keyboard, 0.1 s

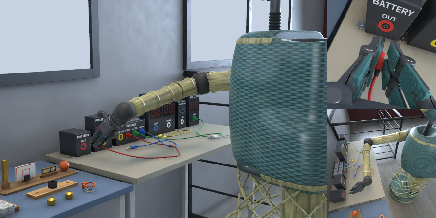R -301 433 1863, -59 66 47, 61 0 79, 14. Base. Camera 515, 0 15 99, 100 0 0

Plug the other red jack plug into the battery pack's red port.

> a3 f3 w3 x14
